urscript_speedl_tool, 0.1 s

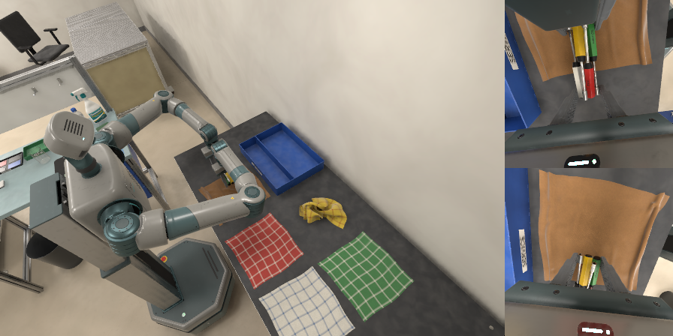R -263 1101 827, 0 100 0, -86 0 -51, 54. L -332 1102 948, 0 100 0, -86 0 -51, 52. Base. Camera 1150, -10 77 63, 99 13 0

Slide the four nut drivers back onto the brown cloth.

speedl(in_tool([0.154, -0.022, 0.006, 0.00, 0.00, 0.00]), a=5) # right
rq_move(152) # right
speedl(in_tool([0.154, -0.022, 0.007, 0.00, 0.00, 0.00]), a=5) # left
rq_move(155) # left
set_base([0.000, 0.000, 0.00])
